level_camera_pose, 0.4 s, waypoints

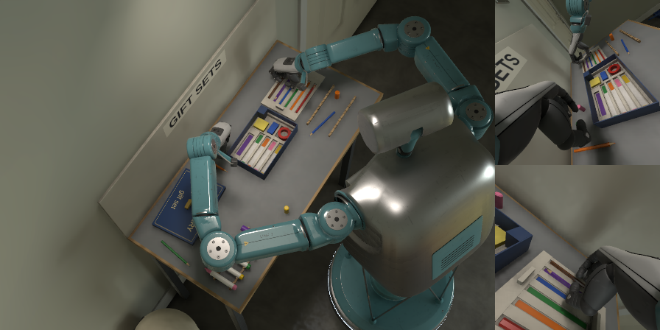R 0 1776 1080, -5 100 -7, -82 0 58, 5, tips 18 32 106, 18 61 108, 7 43 74. L -181 1695 819, 0 100 0, -24 0 -97, 10, tips 17 -28 107, 18 -64 108, 6 -43 74. Base. Camera 1799, -6 91 41, 100 7 0
R500944520495600493418500558005t500500500i500500500m500500500 L455924455500600500476500403010t500500500i500500500m500500500 B500500500

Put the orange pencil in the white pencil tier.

L444941453500600500450500413005t500494499i500505499m500499499
